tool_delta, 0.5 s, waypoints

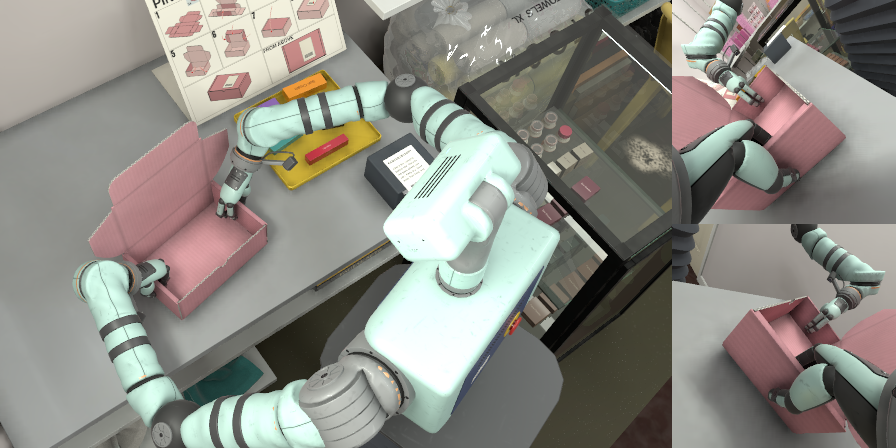R -106 1451 827, -1 100 -2, -60 -2 -80, 4, tips 14 32 104, 19 48 105, 4 48 101. L -245 1451 646, 0 100 0, -60 0 -80, 4, tips 12 -28 104, 16 -44 105, 3 -45 105. Base. Camera 2340, 6 87 48, 100 -7 0

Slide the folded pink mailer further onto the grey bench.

R500502500500500500496t501520491i497483492m501493497 L500502500500500500496t504476489i501515493m501509495 B500500499
